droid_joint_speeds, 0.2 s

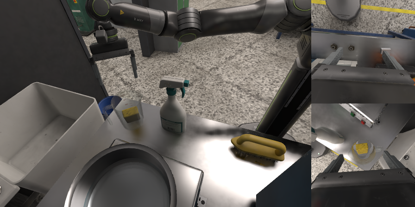R joints 54 76 36 -122 110 -77, 475 -722 259, 23 13 -96, 63 -77 4, 110. L joints 13 146 130 -35 69 -155, 310 320 340, 0 0 -100, 0 100 0, 110. Torso joints 706. Camera 810 -385 575, -60 -37 -72, -41 90 -12

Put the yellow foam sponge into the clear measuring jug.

done
